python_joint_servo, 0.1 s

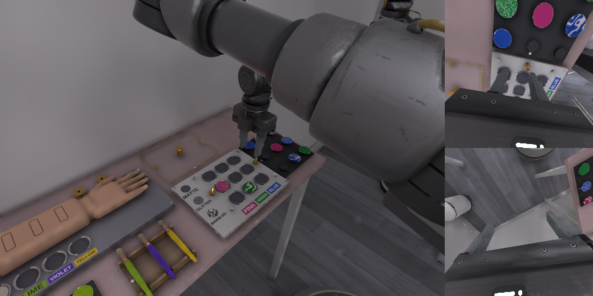R joints 120 36 -117 109 -75 20 159, 506 -279 229, 0 0 -100, 0 100 0, 110. L joints 99 20 -118 106 -64 2 -78, 488 159 63, -1 0 -100, -96 -30 1, 43. Torso joints 720. Base. Camera 20 497 521, 69 -37 -63, -45 -89 2
right.servo_j([2.100, 0.633, -2.034, 1.895, -1.310, 0.356, 2.782])
right.gripper.move(0.110)
left.servo_j([1.731, 0.349, -2.053, 1.855, -1.123, 0.035, -1.366])
left.gripper.move(0.043)
torso.move(0.720)
base.move(0.000, 0.000, 0.000)

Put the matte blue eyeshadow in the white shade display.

left.servo_j([1.709, 0.255, -2.052, 1.639, -1.118, 0.105, -1.466])
